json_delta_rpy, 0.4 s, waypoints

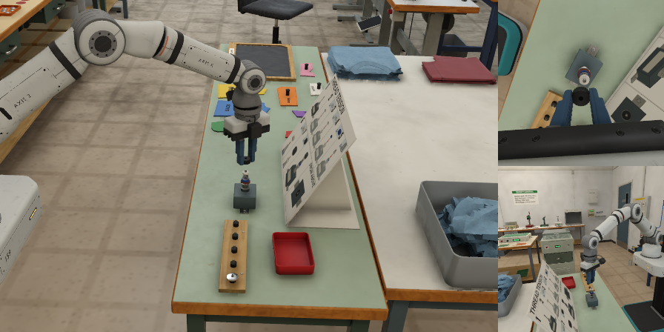R 672 300 145, 0 0 -100, 83 56 0, 23. Base. Camera 682 -992 877, 0 86 -50, 100 2 3

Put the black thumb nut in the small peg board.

{"arm": {"position": {"x": -4.4, "y": -30.5, "z": -2.6}, "rotation": {"roll": 0.1, "pitch": 0.0, "yaw": -20.2}, "grip": 0.00}}
